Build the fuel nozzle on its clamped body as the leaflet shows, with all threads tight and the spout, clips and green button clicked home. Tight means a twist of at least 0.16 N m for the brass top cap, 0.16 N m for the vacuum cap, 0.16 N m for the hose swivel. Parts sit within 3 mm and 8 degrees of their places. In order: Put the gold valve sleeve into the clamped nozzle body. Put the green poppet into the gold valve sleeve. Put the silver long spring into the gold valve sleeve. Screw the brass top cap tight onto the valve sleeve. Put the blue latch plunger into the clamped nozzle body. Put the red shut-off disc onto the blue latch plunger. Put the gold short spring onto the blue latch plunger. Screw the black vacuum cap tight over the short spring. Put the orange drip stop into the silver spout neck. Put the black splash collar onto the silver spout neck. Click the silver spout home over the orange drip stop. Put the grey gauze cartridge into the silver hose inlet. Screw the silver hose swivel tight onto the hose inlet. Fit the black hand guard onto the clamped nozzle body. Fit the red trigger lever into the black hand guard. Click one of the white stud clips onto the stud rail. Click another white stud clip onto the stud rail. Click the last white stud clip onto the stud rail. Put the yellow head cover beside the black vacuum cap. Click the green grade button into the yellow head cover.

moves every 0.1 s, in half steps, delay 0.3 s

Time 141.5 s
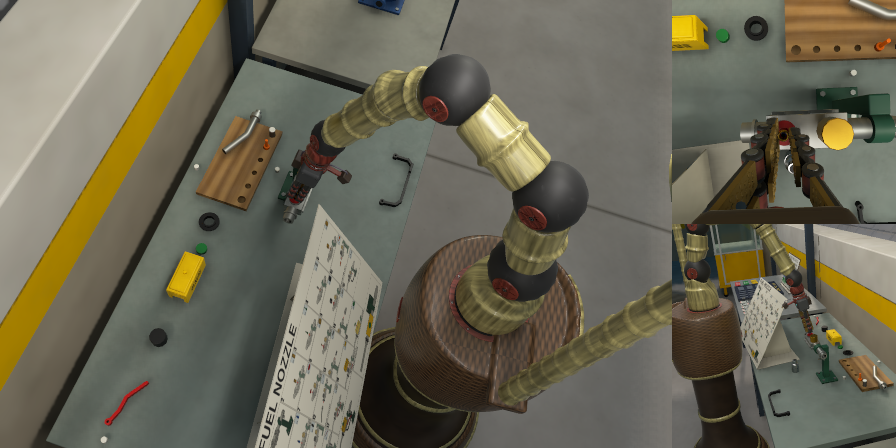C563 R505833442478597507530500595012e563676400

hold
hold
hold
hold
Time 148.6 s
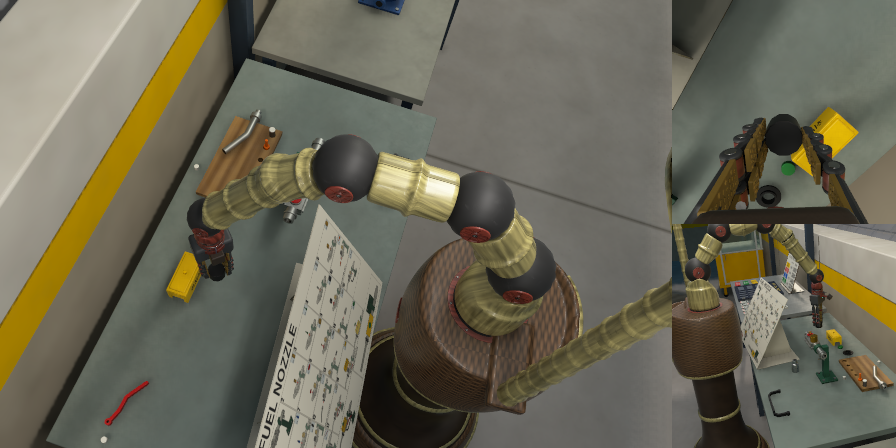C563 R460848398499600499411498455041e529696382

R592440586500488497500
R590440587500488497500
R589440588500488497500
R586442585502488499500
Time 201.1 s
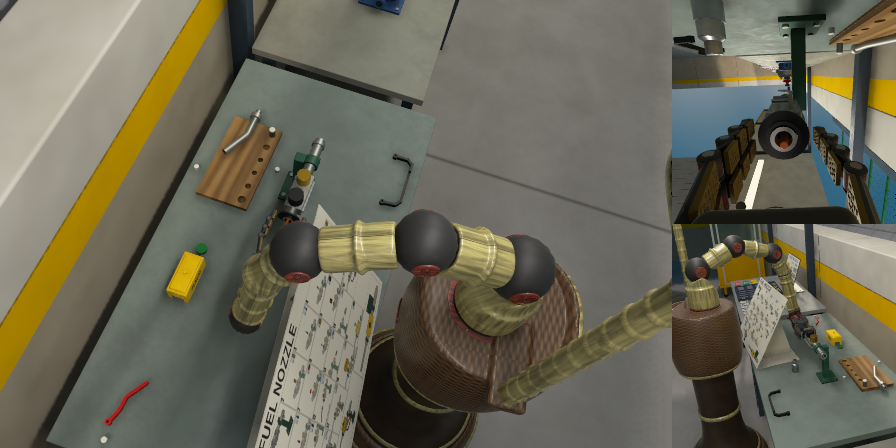C563 R500846427532501595405501532069e507744361

R498496491
R490498480497500500467
R469506466487504503500
R446516456474510505500
R417526455457516510500
R398534457444518513500
R388536470437518516500
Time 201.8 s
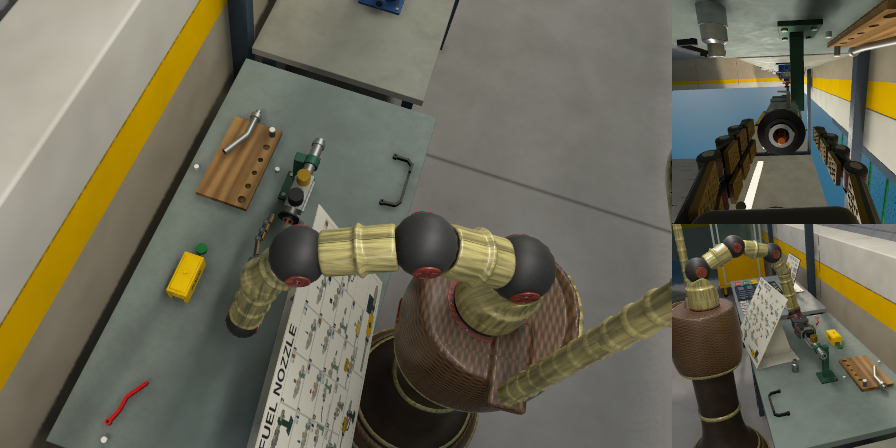C563 R495848422533507594406502533069e506743356

R391536484434516519500
R395528505432512523500
R399522523433508524500
R403518535434504529500
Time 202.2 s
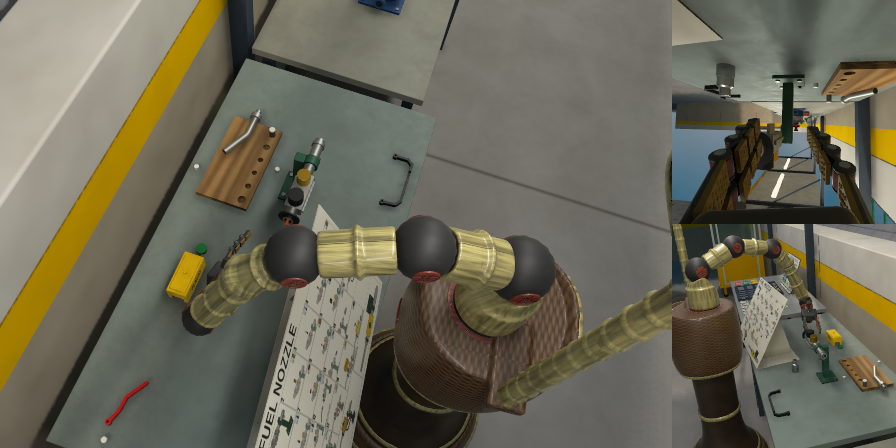C563 R478854414542537583410508542051e505738357

R411520539435502530500
R424516549437498536500
R440516557441494541500
R454514561445492543500
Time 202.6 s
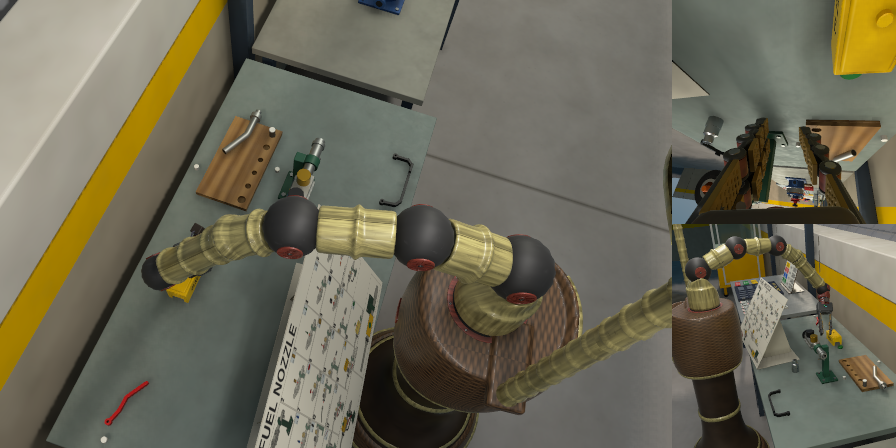C563 R456860415539574554411515543036e504733370

R464512561451492541500
R475508550463494534500
R486502534476496524500
R495498514
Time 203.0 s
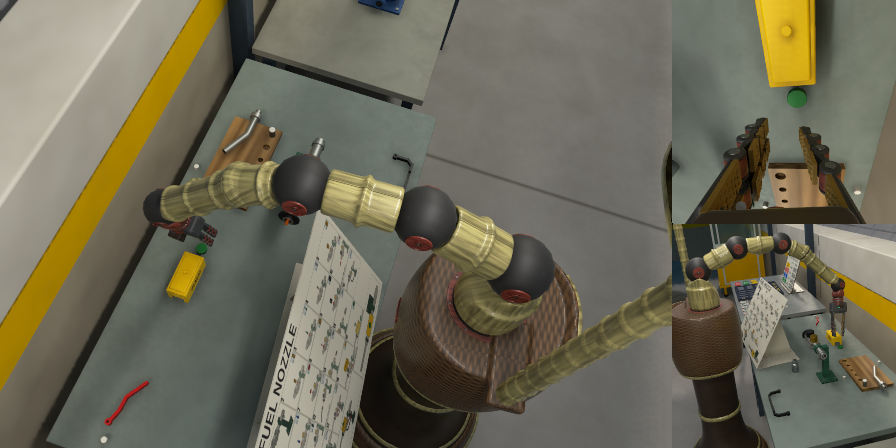C563 R442864425517597519407509535036e509728389

R500496503496498505500
hold
hold
R504498499
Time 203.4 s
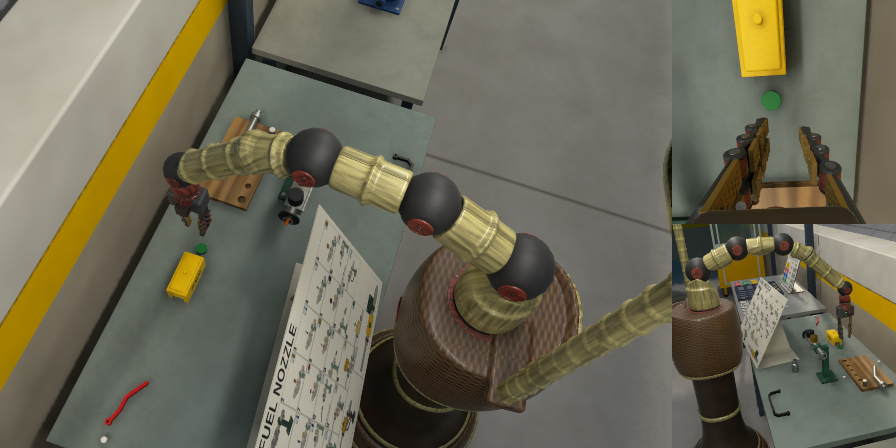C563 R438865432500600500405500531036e513728400

hold
hold
R505498496
hold
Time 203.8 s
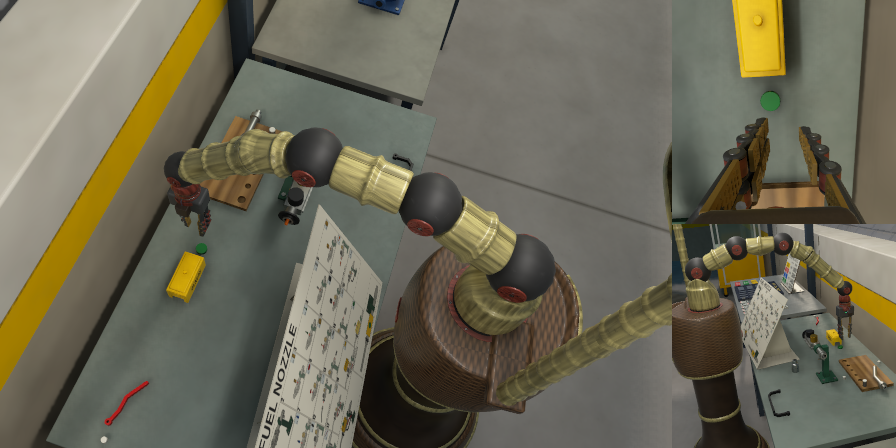C563 R438865432500600500405499531036e513728400

hold
hold
hold
B500498500
